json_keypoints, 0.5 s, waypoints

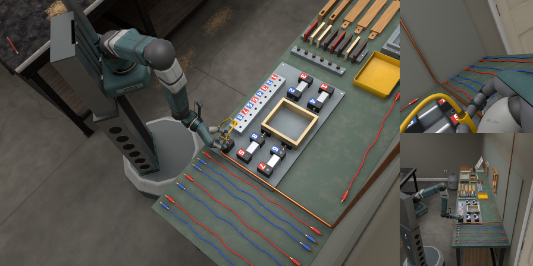R 399 -400 903, 89 -24 -38, -24 -97 5, 2, tips 17 34 106, 18 58 107, 6 46 62. Base. Camera 338 -1013 2100, -4 50 -87, 96 -22 -16
{"arm": {"points": [291.3, -371.2, 947.9, 401.5, -389.3, 902.3, 396.0, -411.1, 903.3], "thumb": [17.4, 34.2, 106.1], "index": [18.5, 57.6, 107.2], "middle": [6.3, 45.7, 62.1]}, "base": [0.0, 0.0, 0.000]}

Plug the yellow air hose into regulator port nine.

{"arm": {"points": [287.7, -369.7, 937.7, 397.5, -389.1, 892.4, 392.7, -408.5, 893.3], "thumb": [20.7, 48.2, 98.5], "index": [21.0, 45.2, 100.1], "middle": [6.3, 45.7, 62.2]}}
